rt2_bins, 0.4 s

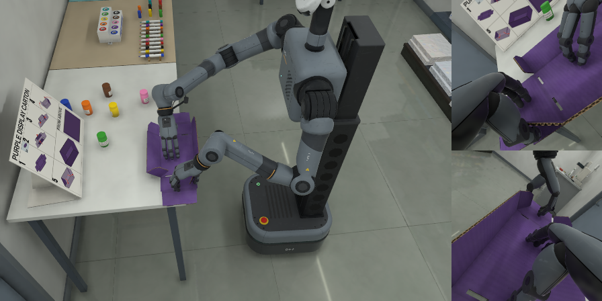R 569 62 816, -6 4 -100, -3 100 4, 96, tips 17 -14 121, 29 106 123, 6 110 124, -18 107 121. L 520 259 825, 0 0 -100, -100 -4 0, 47, tips 17 -14 124, 26 -78 125, 6 -78 124, -15 -78 121. Base. Camera 453 1104 1989, -6 -65 -76, -100 7 2

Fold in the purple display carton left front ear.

0 128 128 128 128 128 128 17 128 128 128 128 128 128 128 127 128 128 128 128 151 92 129 128 128 128 132 128 128 128 128 128 128 128 128 128 128 128 128 128 128 128
